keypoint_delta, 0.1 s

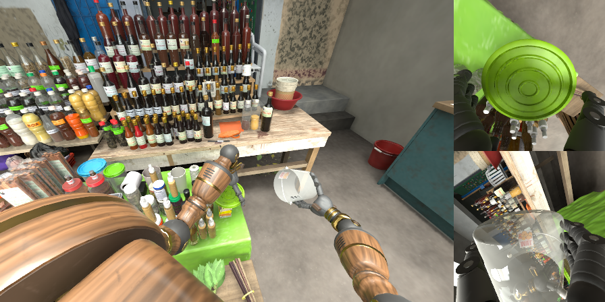R 357 639 540, -40 10 91, -34 91 -25, 126, tips 0 -86 139, 23 59 147, 0 61 147, -23 63 147. L 8 660 539, -1 100 0, 66 1 -75, 126, tips 0 95 132, 23 -93 134, 0 -94 134, -23 -93 134. Camera 805, 0 61 79, 100 0 0

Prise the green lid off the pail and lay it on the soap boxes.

R500500500495510496504488503t500541512i500476501m500475502r500472502 L497480495505502512505496512t500498502i500503502m500503502r500502502
